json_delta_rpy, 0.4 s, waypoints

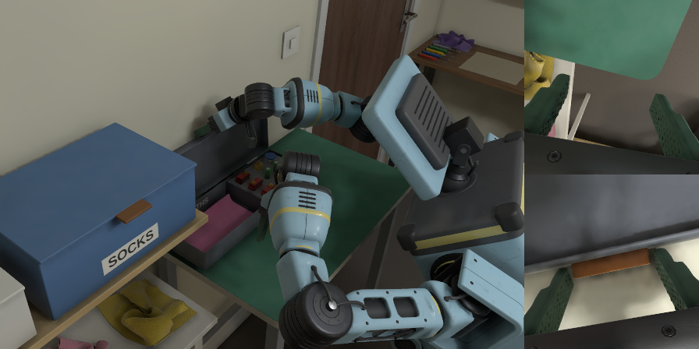R 791 -28 234, 74 -17 -65, 22 98 0, 78. L 476 239 157, 12 10 -99, -97 23 -10, 77. Base. Camera 201 1046 966, 30 -75 -59, -91 -41 6

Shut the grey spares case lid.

{"right": {"position": {"x": 0.4, "y": -0.4, "z": 0.0}, "grip": 0.67}, "left": {"position": {"x": 0.0, "y": -0.1, "z": 0.0}}, "base": {"forward": 0.0, "left": -0.1, "turn_left": 0.0}}
